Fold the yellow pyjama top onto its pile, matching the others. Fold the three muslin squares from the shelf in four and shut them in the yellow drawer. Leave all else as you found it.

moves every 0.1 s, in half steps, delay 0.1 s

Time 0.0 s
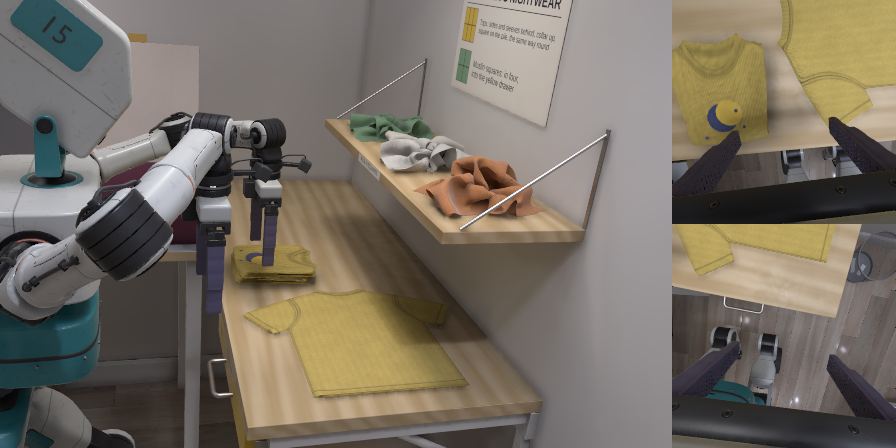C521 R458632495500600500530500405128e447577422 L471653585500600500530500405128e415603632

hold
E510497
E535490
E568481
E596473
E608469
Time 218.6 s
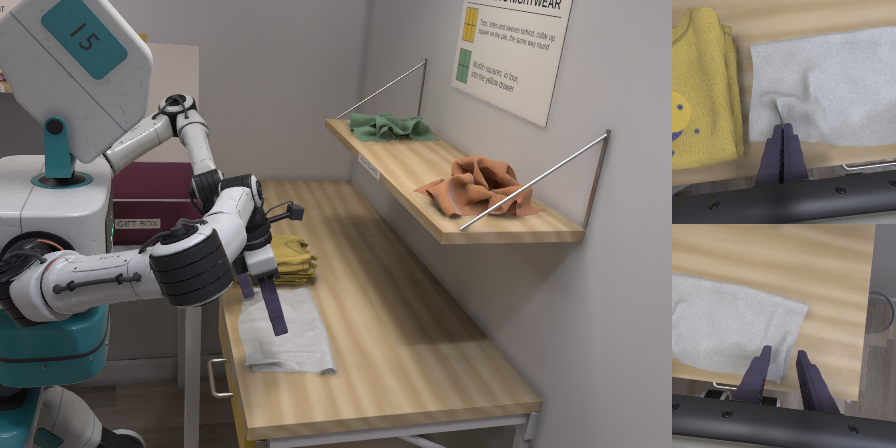C521 R488657514529595508526500403037e464591433 L467675576533594508526499403002e414592636

hold
L502504500
L503506503500500500508
L501504504
L500502508500500500516
L498500510
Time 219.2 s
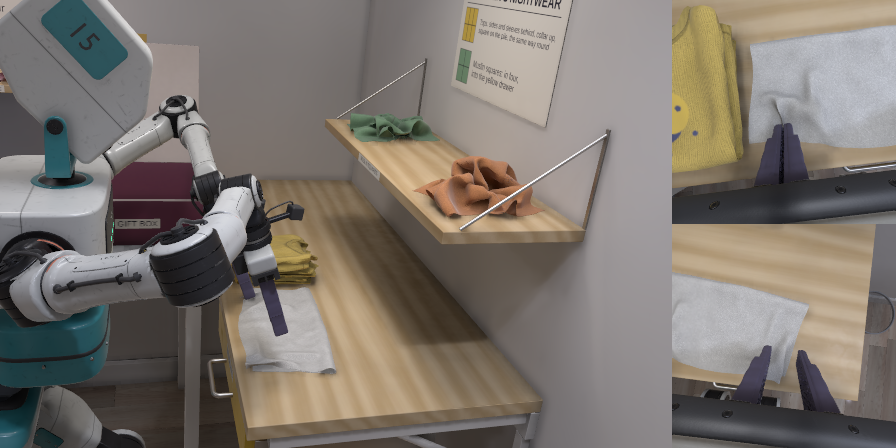C521 R488657514529595508526500403037e464591433 L467676577533594508526500403006e414592636

L498500510500500500509
L498500510
L498500510500500500509
L498500510
L498500508
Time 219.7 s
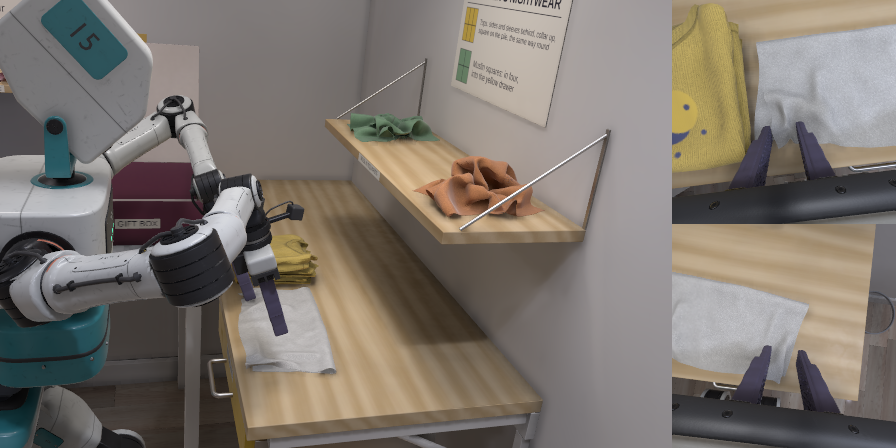C521 R488657514529595508526500403037e464591433 L466676579533594508526499403036e412593639

hold
L500498502
L500492500
L500482500
L502466500
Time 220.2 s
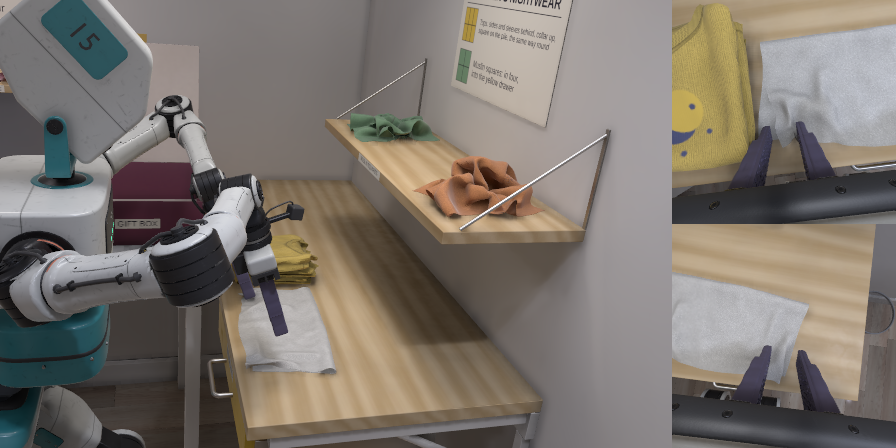C521 R488657514529595508526500403037e464591433 L466675580533594508526500403036e411592639

L500450498
L502444490
L504446483
L507454473e508468475
L508464469
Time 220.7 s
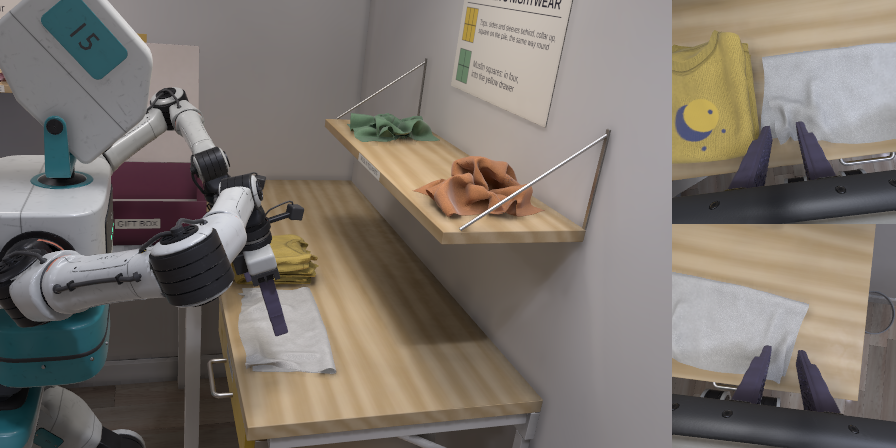C521 R488657514529595508526500403037e464591433 L467662578533594508526499403036e410586637

L505480481
hold
hold
L500500500
R504500499 L499500496
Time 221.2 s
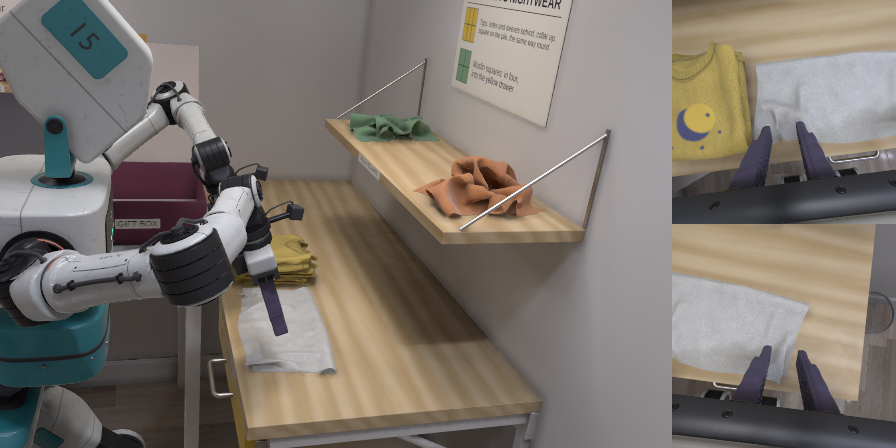C521 R488657514529595508526500403037e464591433 L468658574533594508526500403036e411584634

R531502500501502504500 L500502477500500498500
R558504500499506510497 L500506459501500496500
R568508499499508512500 L503508449501500494500
R566508500498508510500 L501506447501500494497
R560510501498506508500 L502506445501500494500
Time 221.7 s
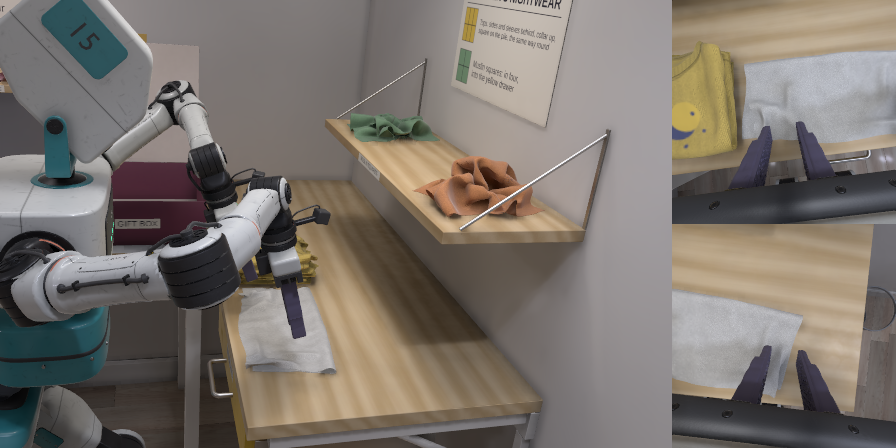C521 R500658514522597506521501402034e467594437 L468659565536593509526500403036e418582626

R554512499499506510500 L506506444501500494496
R546512499499508510500 L508506444501500494500
R537514501499508510500 L511506443501500494500e527488443
R524514502498508510500 L514508438e528492439
R516516500498506508497 L517508432
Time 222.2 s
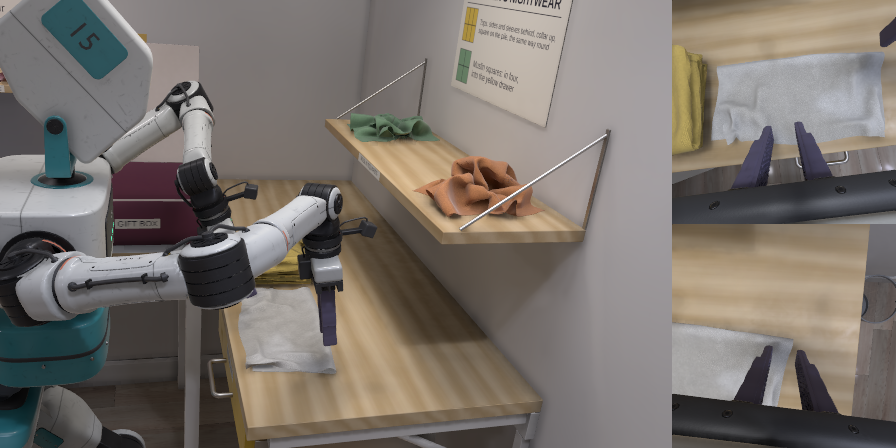C521 R511661514513599504515502401034e470597444 L470660551540591511526500404032e425579614

R508520500499504504500 L519508426
R502526500500502502497 L520508421
R500532500500500500497 L521508419
R500536500e501508496 L522508423
R500536498 L520508431
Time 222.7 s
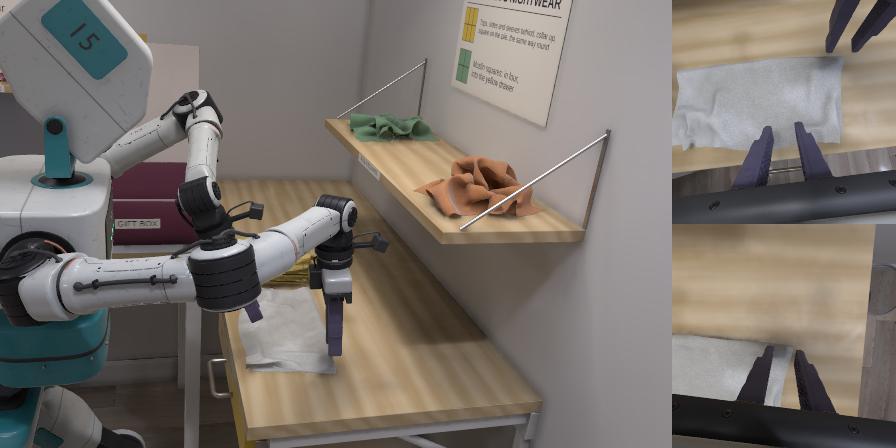C521 R513669514508600502512501401031e472600446 L476663529540591512527501404032e435582590

R500532500 L517510440
R500526500 L511512455
R500518500 L507514471
L503516486
L503518497
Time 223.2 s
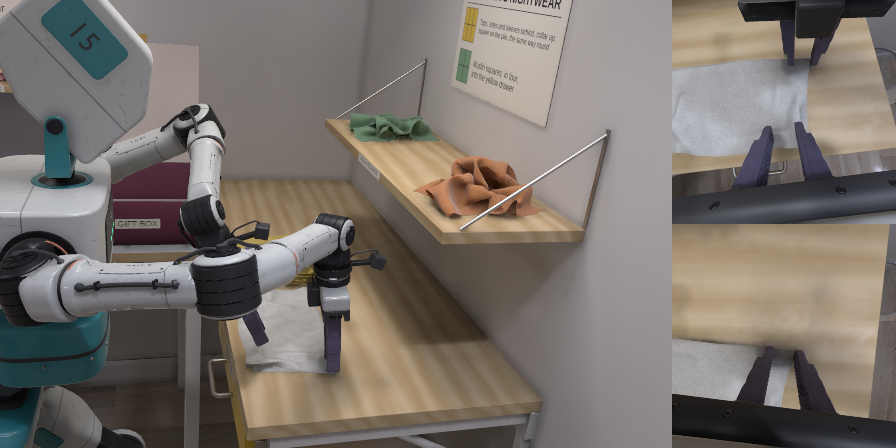C521 R513676514509600502512501401031e472603446 L480666516540591512526501404032e437586579

L500522500
L500526500
L500530500
L500528500
L500518500
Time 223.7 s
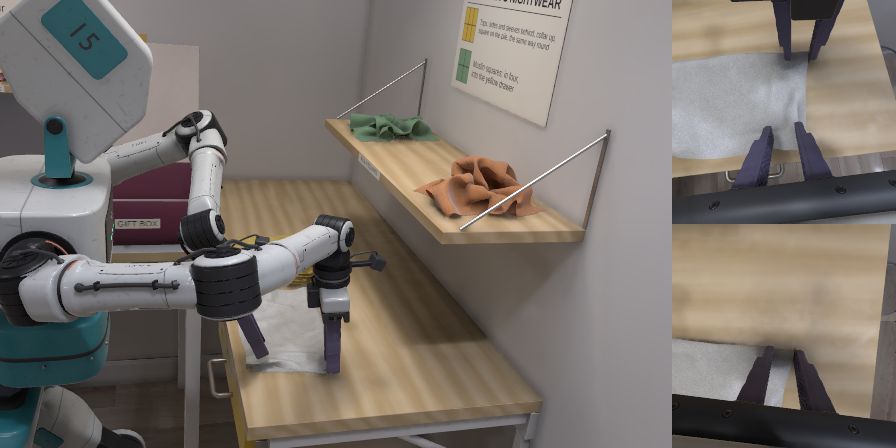C521 R514676514509600502512501401031e472603446 L480673516540591511526500404032e439589579

hold
hold
hold
R497502503 L500502500
R489506510 L500504500
R487508511 L500506500
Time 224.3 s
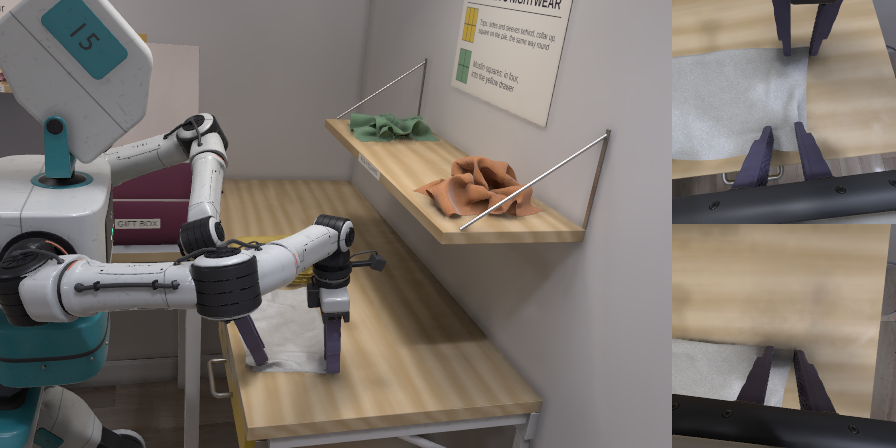C521 R513676514509600502512501401031e472603447 L480675516540591511526500404032e439589578

R493508504 L500508500
R498506500 L500506500
R500506500
R500504500 L500502500
R500506500 L500504500
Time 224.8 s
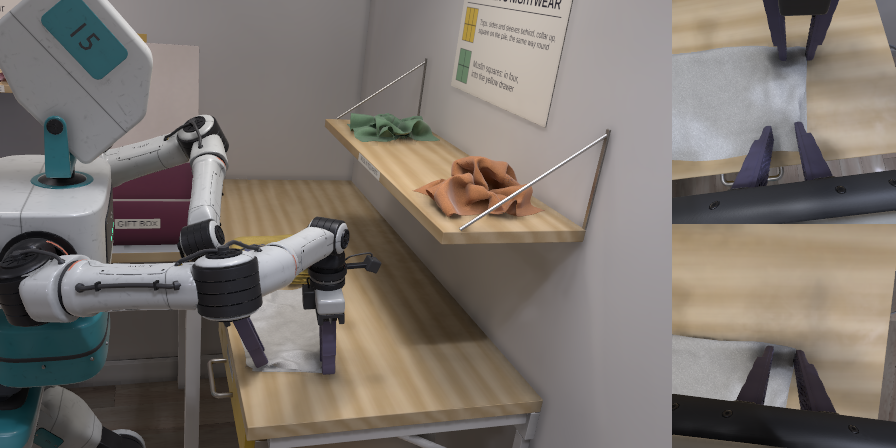C521 R512678515509600502512501401031e473603447 L480676516540591511526500404032e439590578

L500504500
R500508500 L500506500
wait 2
R500508502502500500494 L500506502500500500493
R499508504 L499506504
R500508506500500500490 L498504508501500502490
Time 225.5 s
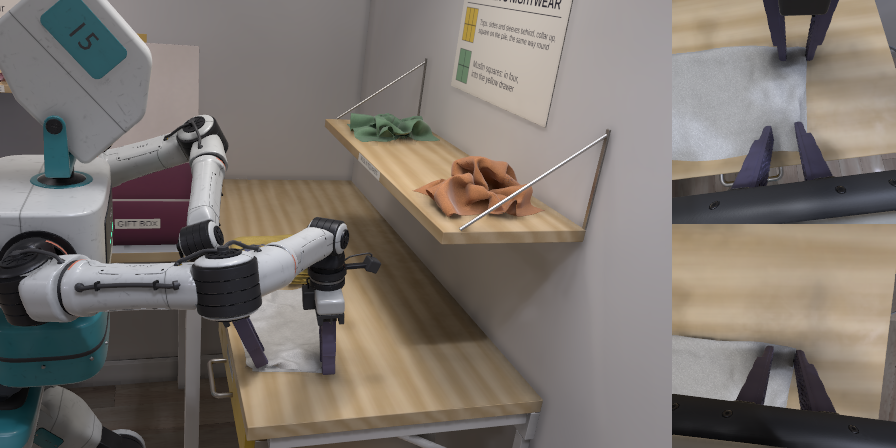C521 R512678516509600503512502401031e473603447 L480676516541590511526499404032e439590579

R500508508 L498506510501500502500
R498508508500500500490 L498506510502500500490
R498508508502500500491 L498506510502500500490
R499508510502500500490 L498506510501500502497
R499508510 L499506512
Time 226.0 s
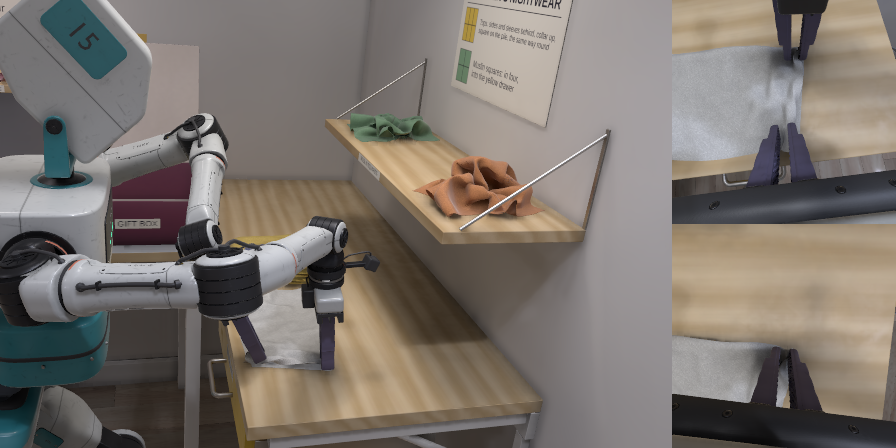C521 R511678517509600503512502401010e473603448 L479676518542590511526500403012e439589580

R498508508500500502495 L497506512501500502494
R498508508500500502495 L498506510
R500508506 L498508508
hold
hold
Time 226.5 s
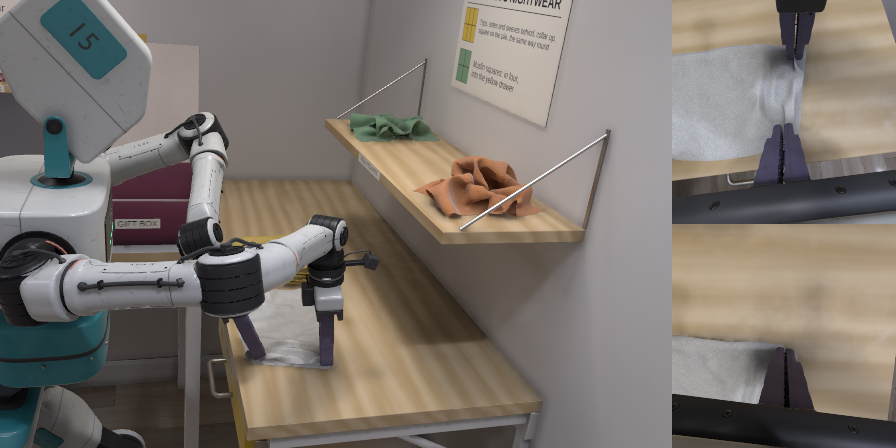C521 R511678519509600503512502401002e473604450 L479676519541590511526500403004e439589581

R500510500 L499506504
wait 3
R500508502 L499504504
R501498504 L499496506
R500488506 L498486510500500500495
R499470510 L499472512
R498458514 L498462514
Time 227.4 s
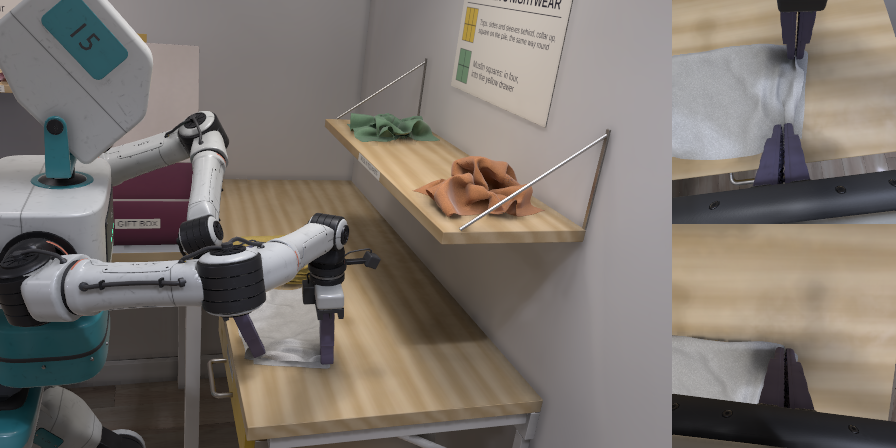C521 R511677520508600503512502401002e473603450 L479675520541591511526500403003e438588583

R499456520500498498500 L498458516
R498458524501496496500 L496460522500498498500
R494458530499494496500 L495460526501500496500
R493458535499496496500 L494460530503500495500
R494460540501496496500 L493462533
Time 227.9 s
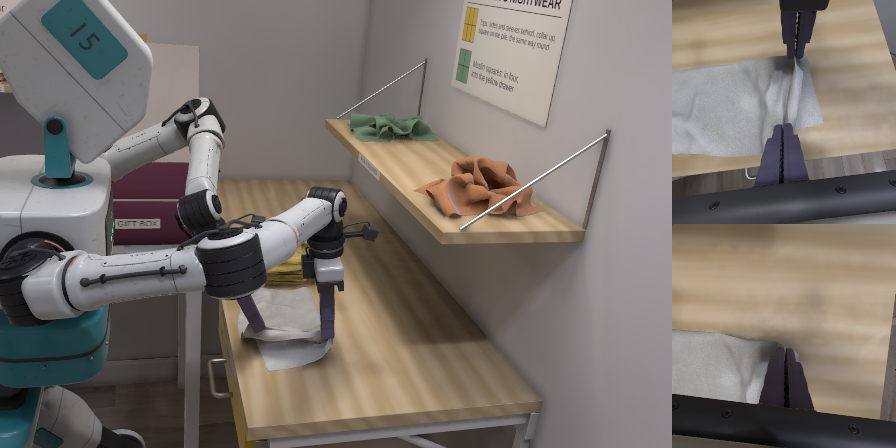C521 R510664527511599503515501401002e473597457 L477663526543590511526500403002e434581590

R493464542501496496500 L493466535501500496500
R493470542501496496500 L492472537501500496500
R491476543501496496500 L492476537501500496500
R491478543501496496500 L491480537503500497500
R492480547499496496500 L490482541503498497500
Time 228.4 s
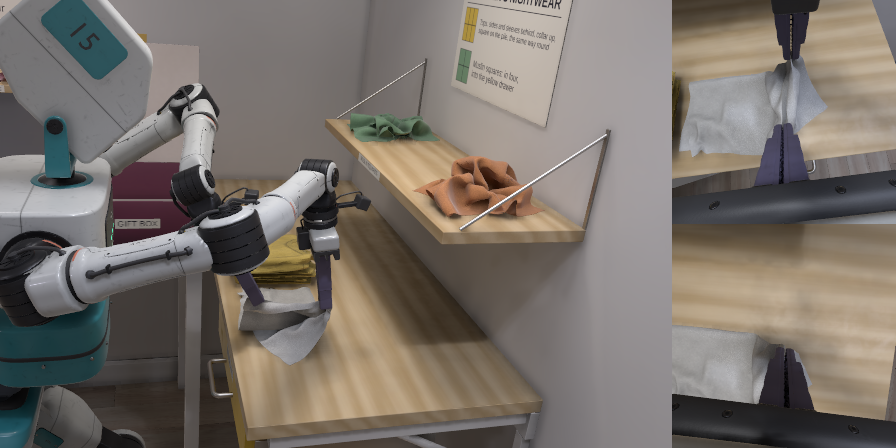C521 R508656537514599504518501402002e472594464 L476655535546588512526500403002e430577599

R491484549501498496500 L491484543501498496500
R492488547501498496500 L491486541501500496500
R494494530 L495492526
R498498510
hold
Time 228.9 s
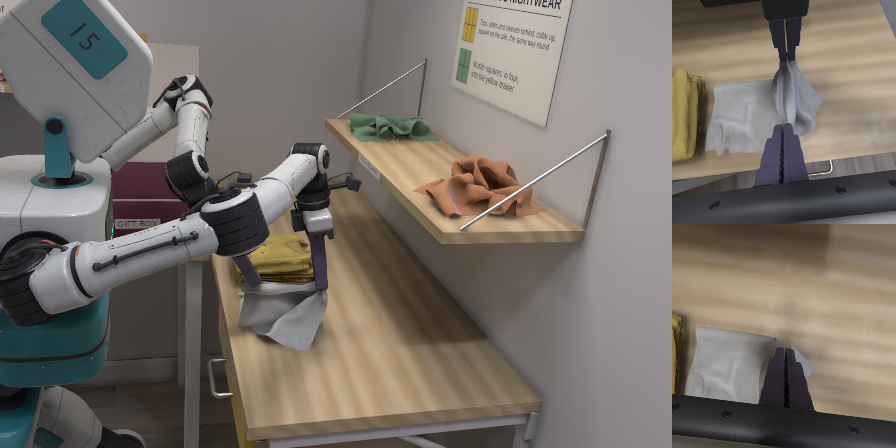C521 R506652549517598504521501402002e471592475 L473651545549586513526500403002e425575608

hold
hold
R492502514500500502500 L494504523501500496500e487494517
R487502528499502506500 L489510545501500494500e478496538
R483502535499504506500 L486514554500500494500e476502545
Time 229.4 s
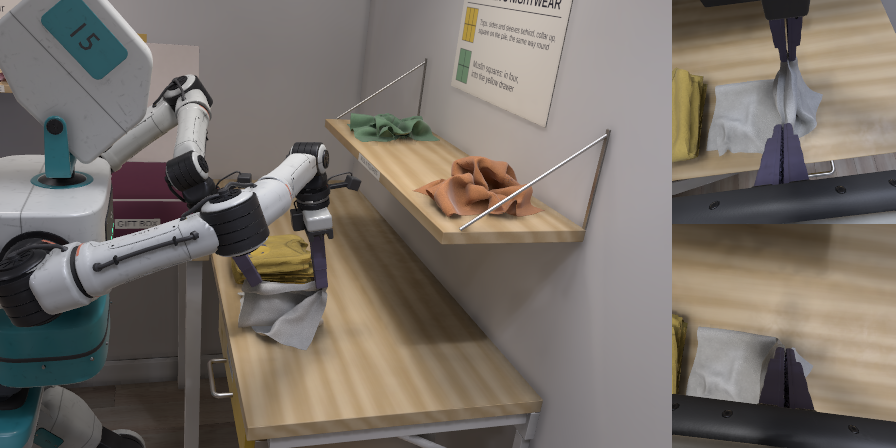C521 R505652550516599504521501402002e470592478 L472652548551585514526500403002e423575611

R483504533500504506500 L488516553501500494500
R482506528500502506500 L489518549503500495500
R482508528499502506500 L490522547501498494500
R482510528 L490528547501498496500
R480514528 L490532547
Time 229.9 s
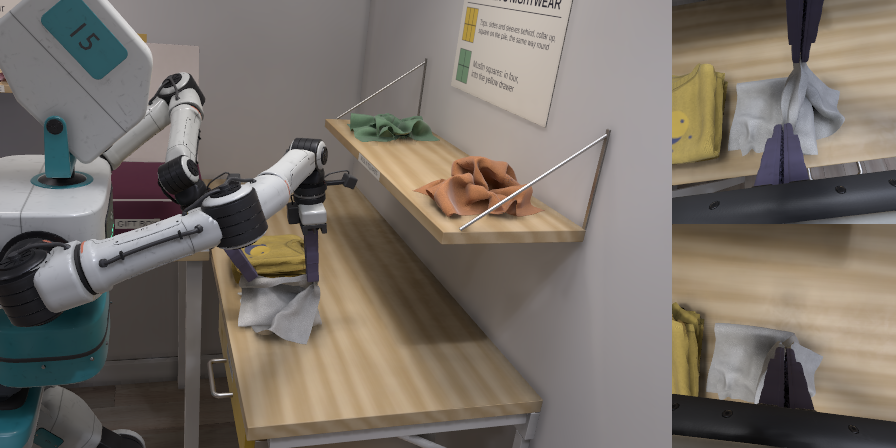C521 R500653558511599503518501402002e469594485 L470657561555582515526500403002e418577621

R481520526e495502519 L490538545
R481526524e496504517 L490542541
R482524520 L491540535
R485522517 L492536531
R490518514 L495532526
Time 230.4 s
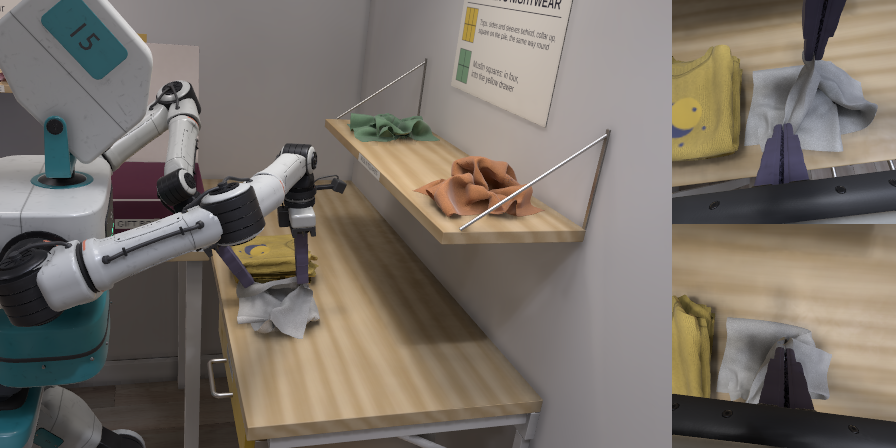C521 R495659565510599503518501402002e468595491 L467667573556582515526500403002e415583631

R493514511 L495526519
R496510507 L497522514
R499510506 L498518510
L499512506
hold
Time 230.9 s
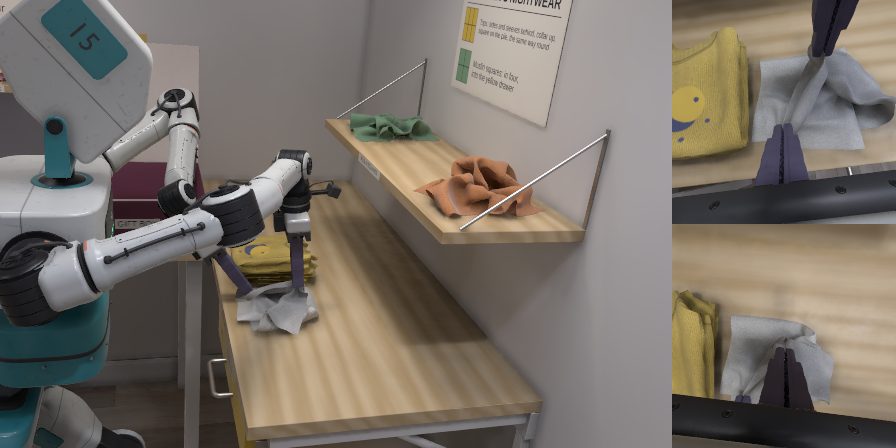C521 R493662567510599503518501402002e467597493 L466674577556582515526500404002e414588635

hold
hold
L499500506500500500513
L497502512500500500526
L497502514
L497500514
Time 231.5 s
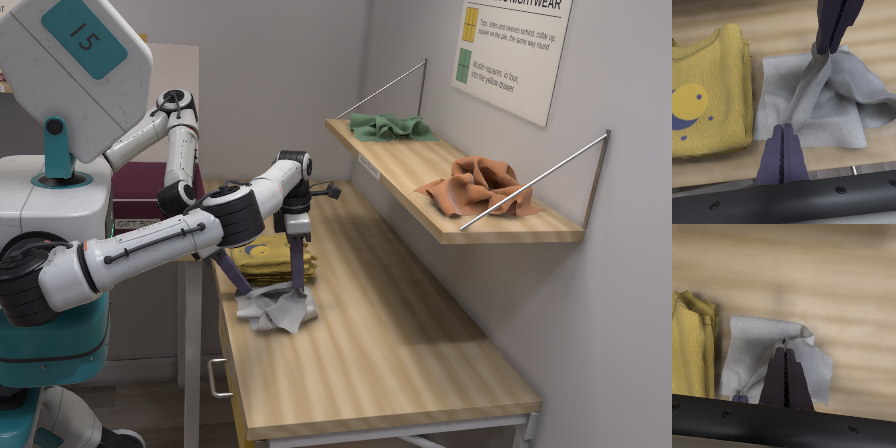C521 R493663568510599503518501402002e467597493 L465674579556582515526500404002e413589636

L498500510
L499500504
L500496502
L500486502e492488500
L498478501e487484501
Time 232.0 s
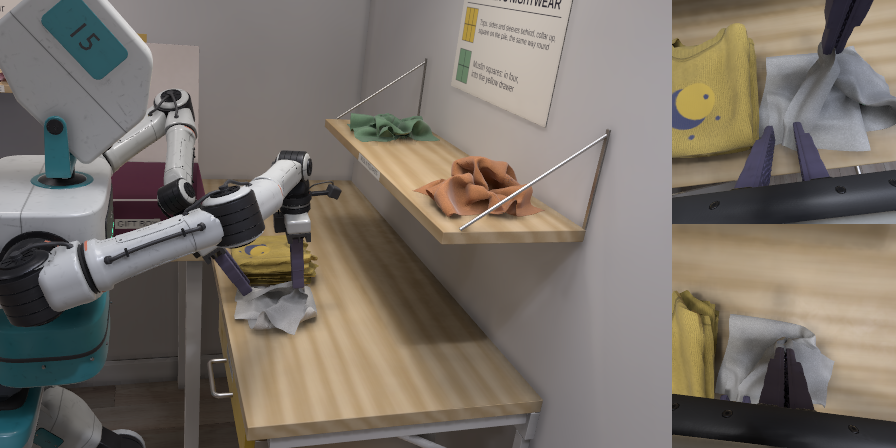C521 R494663568510599503518501402002e467597493 L465674581555582515526500404028e411589638

L496472499e485482500
L494464490e488478497
L495458480e493472488
L495460472e502470478
L497466464e512470470
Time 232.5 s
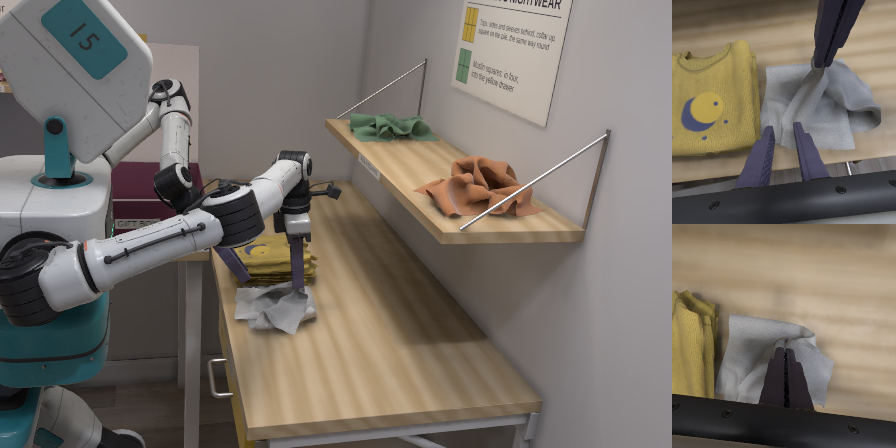C521 R494663568510599503518501402002e467597493 L463664578556582515526500404028e408583637

L500474459
L503482455
L504488452500502498500
L507490448
L510490447
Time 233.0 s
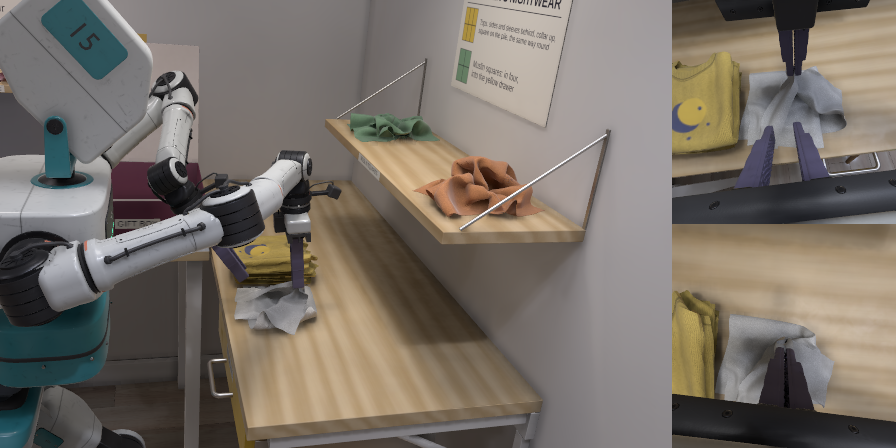C521 R493663568510599503518501402002e467597493 L464658565556581515526500403028e415576624

L510492445
L510496447
L513498448499500498500e524490448
L514500452
L513500456500502498500
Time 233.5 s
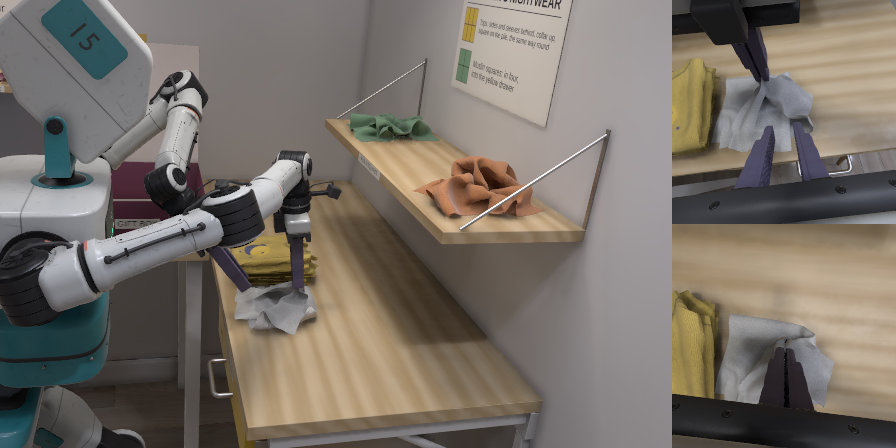C521 R494663568510599503518501402002e467597493 L467657552557581515526500403028e422574612

L513502458500502498500
L513504458501500496500
L513504458
L512506460499500498500
L514508462499502498500
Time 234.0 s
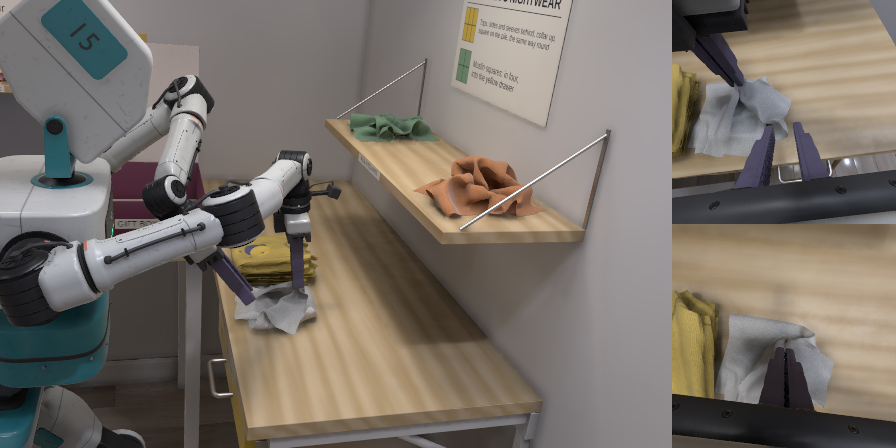C521 R494663568510599503518501402002e467597493 L471658539558580516526500403028e428574597

L513510466500502498500
L507506479500500498500
hold
L500500500
hold
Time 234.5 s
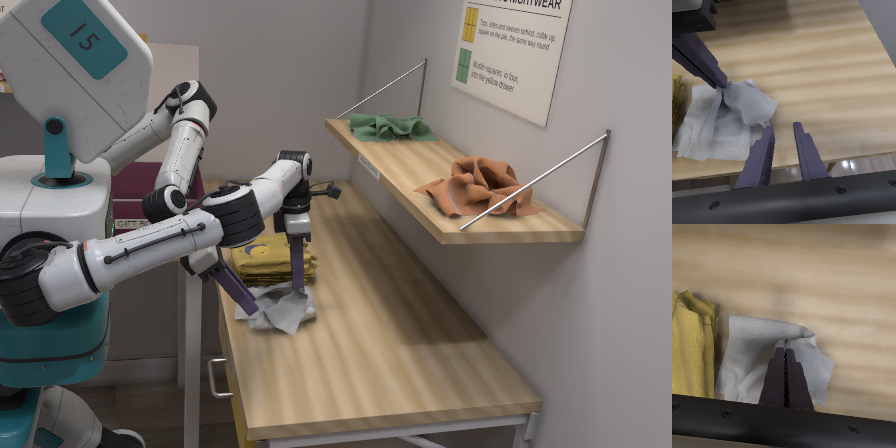C521 R493663568510599503518501402002e467597493 L473659534559579516526500403028e430576592

L505502503
L531504516
L557508529500500500497
L564512531
L559514528
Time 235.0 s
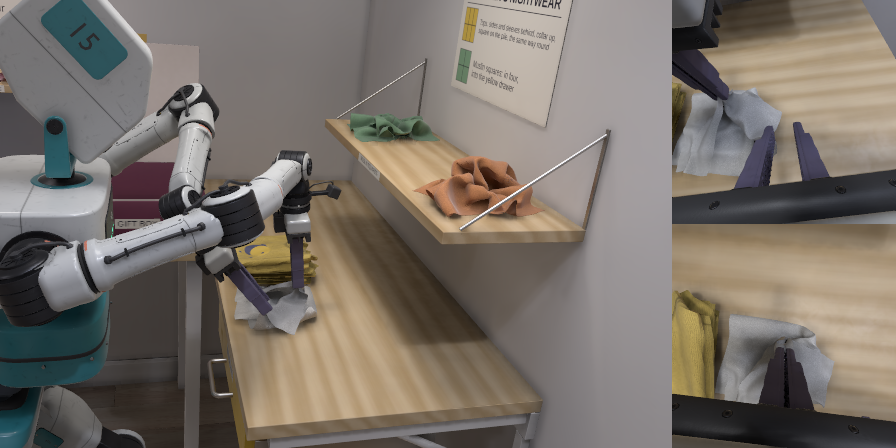C521 R494663568510599503518501402002e467597493 L483661539559579516526500403028e431579597

L546514522
L535516515
L527518509e504506501
L519520505e505508497
L514522502
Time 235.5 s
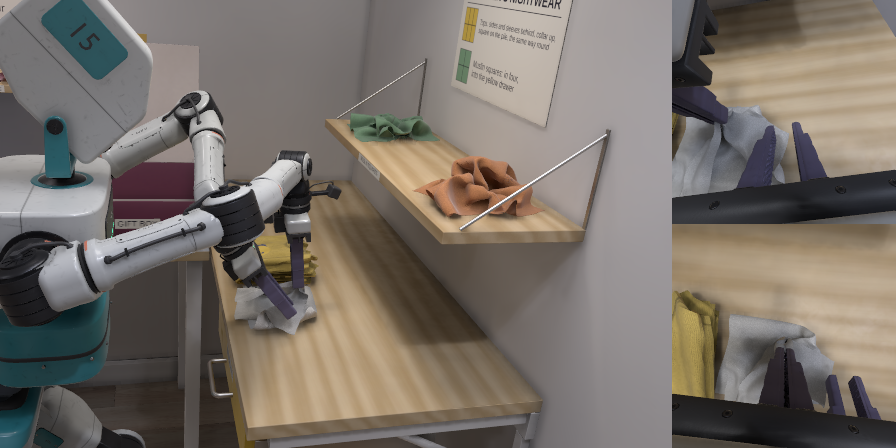C521 R494663568510599503518501402002e467597493 L492666543560579516526500403025e433582599

L512524501500500500497
L511522499
L505522497
L503520497
L503516495
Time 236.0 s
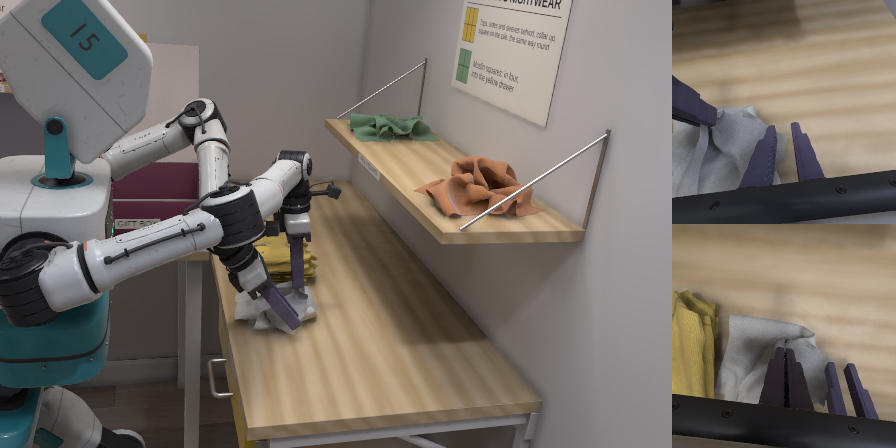C521 R494663568510599503518501402002e467597493 L494672543560579516526500403022e435586597

L501514494
L501514494
L504512493
L504508491
L501504494
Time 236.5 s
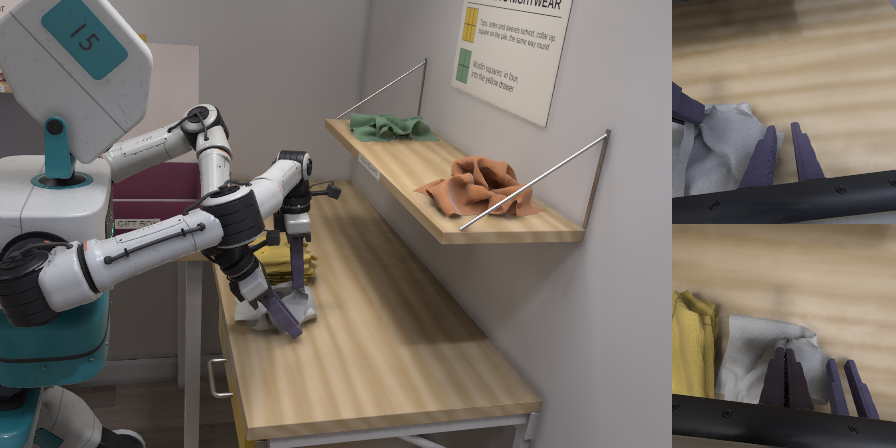C521 R494663568510599503518501402002e467597493 L495675541559579516526500403022e437588595

hold
hold
L500502500
L500504500
hold
hold
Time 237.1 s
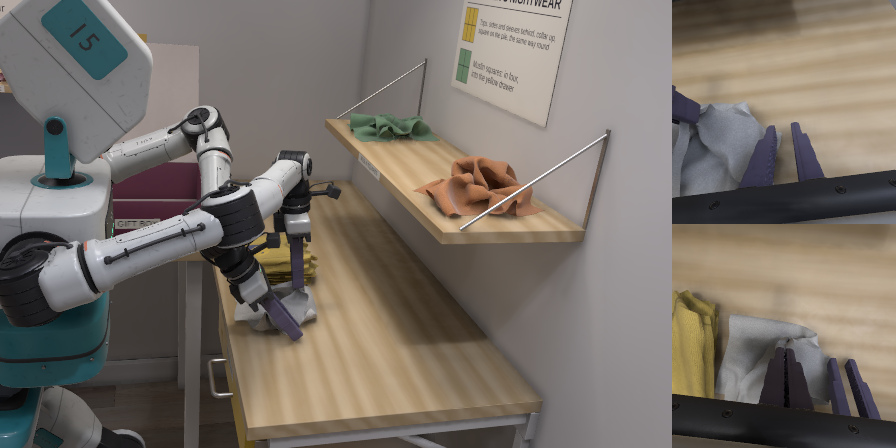C521 R493663568510599503518501402002e467597493 L495676541560579516526500403022e437589595

L501500496
L503502488
L504502483
L504502483
L503502486
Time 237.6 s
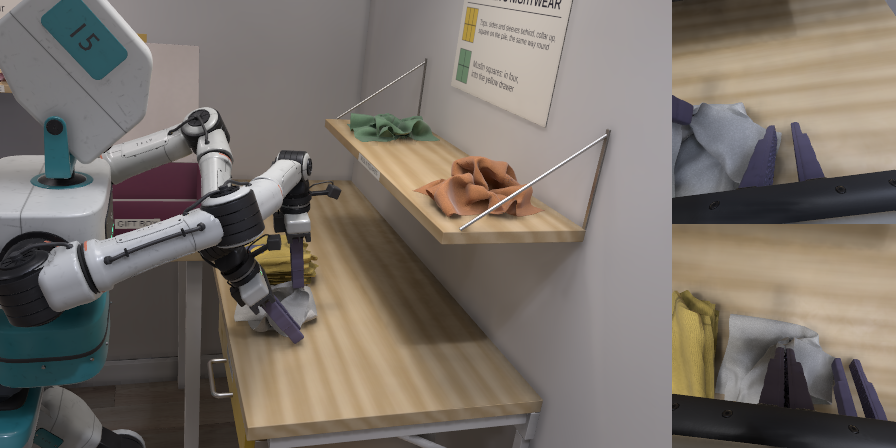C521 R494663568510599503518501402002e467597493 L496676538560579516526500403022e438589592

L502502492
hold
hold
L500490500
L500480502
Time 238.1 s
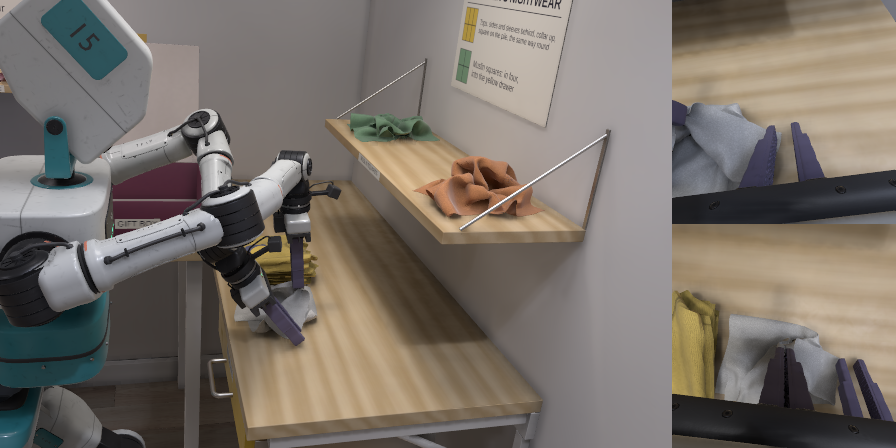C521 R494663568510599503518501402002e467597493 L496675537559579516526500403022e438589591

L498476508
L497482514
L493490519
L489500518
L493510513
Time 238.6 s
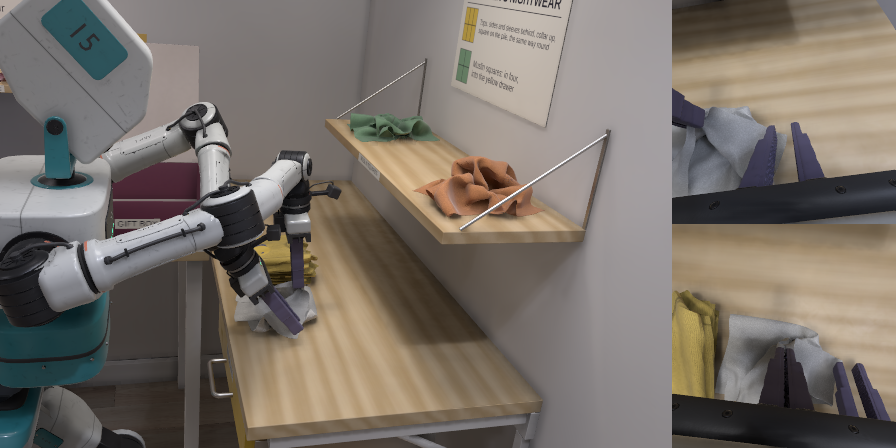C521 R494663568510599503518501402002e467597493 L495672541560579516526500403022e436587595

L499518504
hold
L500504500
hold
hold
hold
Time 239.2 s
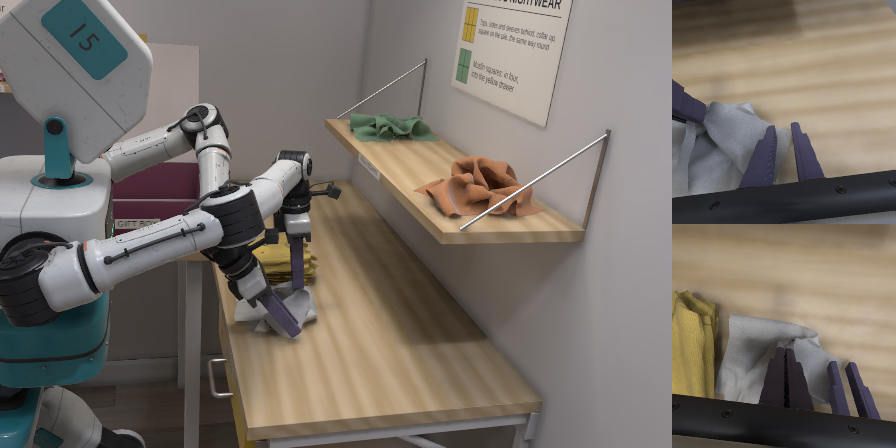C521 R494663568510599503518501402002e467597493 L494674541560579516526500403022e437588595

L500504498
L499508498
L499510498
L499508498
L500504500
L500502500
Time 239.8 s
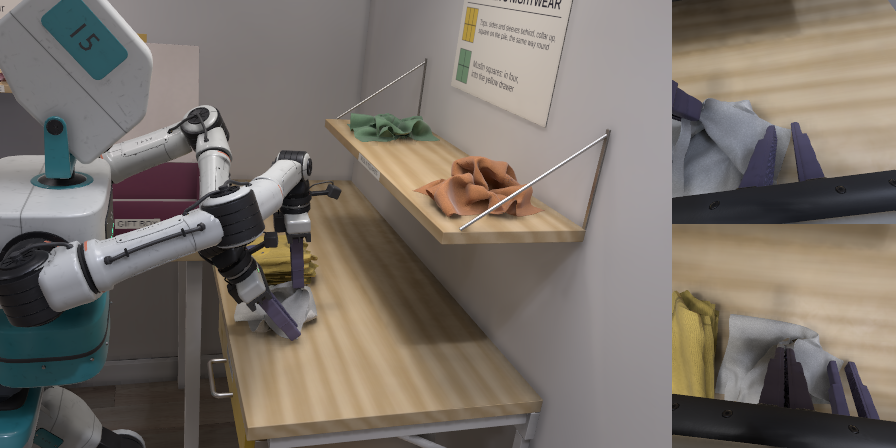C521 R494663568510599503518501402002e467597493 L494676541560579516526500403022e437589595

L500502500
L500504500
hold
hold
L500504500
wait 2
L500504502500500500497
hold
L499506504500500502494
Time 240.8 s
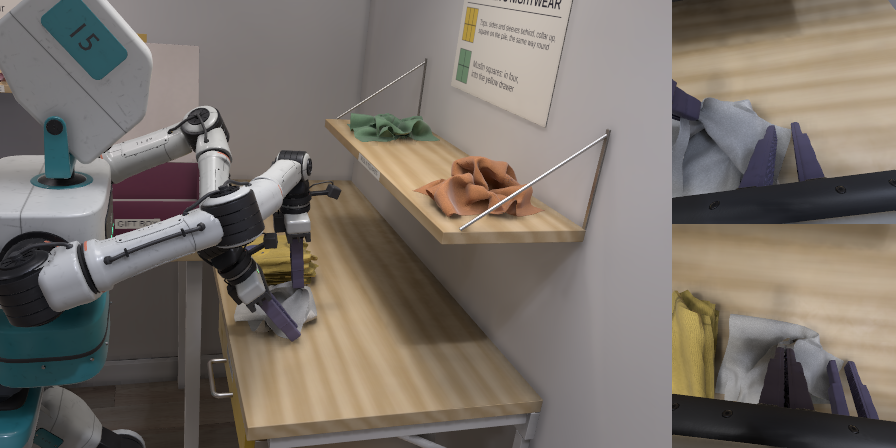C521 R493663568510599503518501402002e467597493 L494676541560578516526500403022e437589595

L499506506
L499504506500500500496
L498504508500500500500
L498506508500500502497
hold
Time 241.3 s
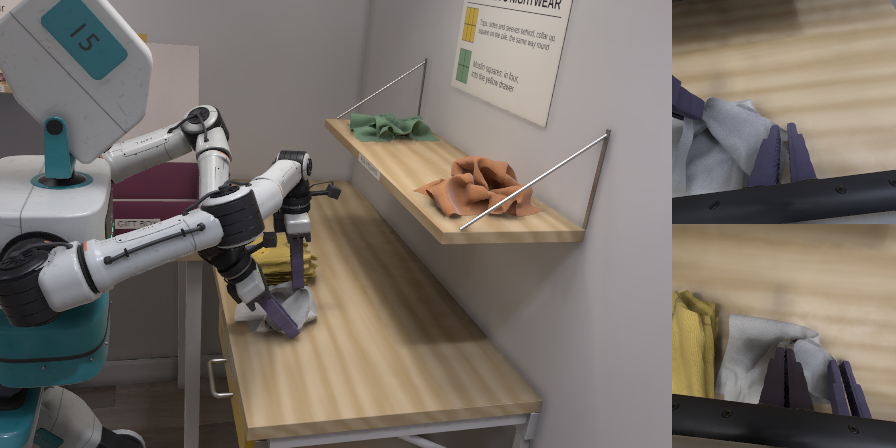C521 R493663568510599503518501402002e467597493 L494676542560578516526500403007e437589596

L499506506500500500495
L498504508
hold
L499506504
hold
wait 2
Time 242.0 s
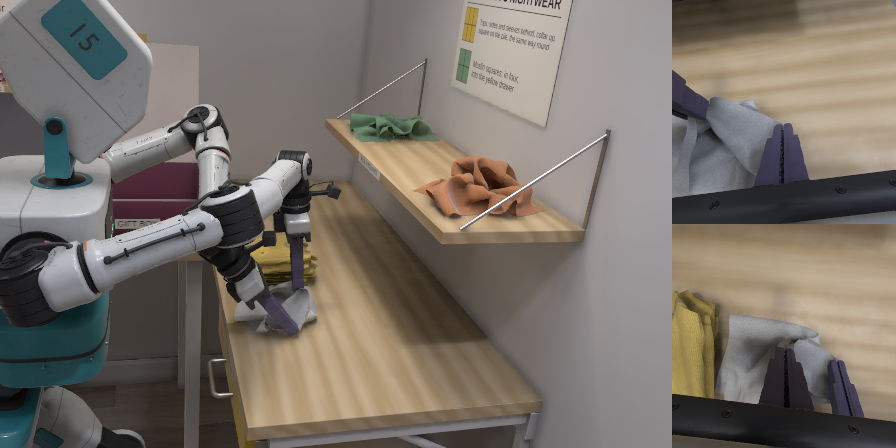C521 R493663568510599503518501402002e467597493 L494676543560578515525499403002e437588597

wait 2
L499504504
L499496504
L498484501
L492466498
L486456497
L490470498
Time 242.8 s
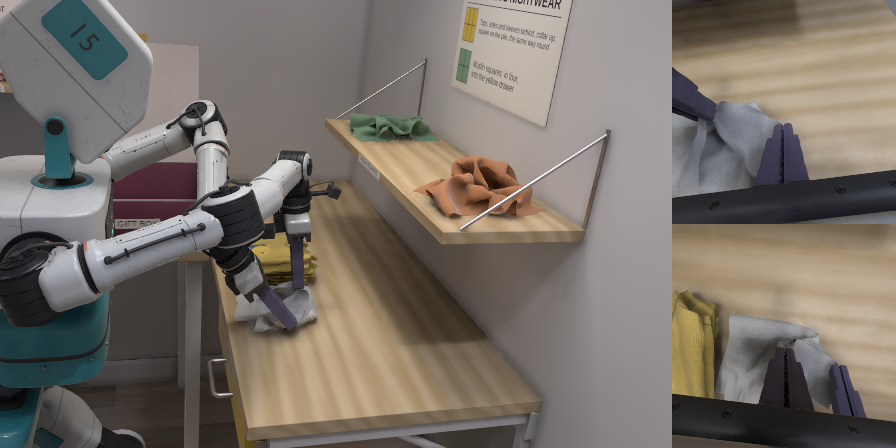C521 R494663568510599503518501402002e467597493 L492671543560578516525500403002e435586598

hold
hold
hold
R504496501 L488484499499500504500
R508494502500498498500 L476466498
R508492502 L471460499499500506500
